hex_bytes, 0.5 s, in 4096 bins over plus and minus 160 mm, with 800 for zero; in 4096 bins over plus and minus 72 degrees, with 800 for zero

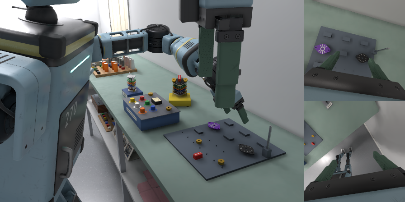R 78 106 326, 0 100 0, -2 0 -100, 110. L 289 410 848, 46 87 19, 39 0 -92, 87. Base. Camera 547, -2 37 93, 100 4 0

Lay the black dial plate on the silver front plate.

8008008008008008000006E7A85AFF80080080036A800800800
